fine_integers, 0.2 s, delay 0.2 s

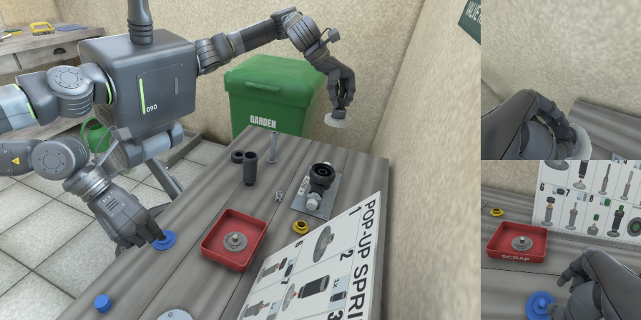R 398 -262 61, 3 37 -93, 100 -8 0, 16, tips 15 25 125, 15 68 126, 7 43 74, -10 40 66, -21 39 60. L 523 326 196, 34 -19 -92, -50 -87 0, 18, tips 15 -28 124, 21 -61 126, 4 -61 126, -12 -55 122, -28 -56 109. Base. Camera 769 -434 511, -52 63 -58, 76 65 2
39844,-26202,6074,-21021,-19337,-4061,1558,1488,2509,12462,1509,6824,12583,664,4310,7430,-983,4037,6619,-2148,3901,5984,52296,32607,19615,28819,-7661,5833,1768,1491,-2841,12425,2142,-6112,12553,401,-6106,12564,-1246,-5474,12173,-2773,-5626,10917,0,0,0

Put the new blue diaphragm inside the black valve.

39246,-24381,6283,-18900,-21156,-3689,1567,1504,2504,12459,1499,6845,12582,660,4306,7434,-1060,4052,6581,-2127,3902,5994,52282,32605,19649,28806,-7653,5827,312,1665,-4277,12020,2011,-5048,12174,383,-5662,12382,-1248,-5553,12174,-2768,-5623,10919,-1,0,0
